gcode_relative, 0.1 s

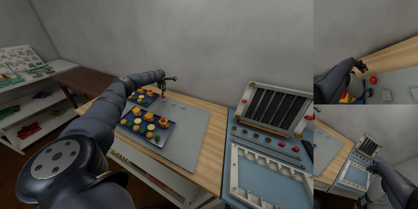R 335 -153 369, 0 0 -100, 100 0 0, 96, tips 15 -12 123, 21 106 124, 4 106 125, -13 107 122, -28 104 102. L 727 511 67, 0 -1 -100, -86 -51 1, 54, tips 15 -12 124, 24 -81 126, 6 -81 125, -10 -40 66, -21 -39 60. Base. Camera 116 56 559, 58 50 -64, 65 -76 0

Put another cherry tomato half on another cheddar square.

T2 G91 G1 X0.0 Y0.0 Z0.0 A0.0 B0.0 C0.0 S54.3
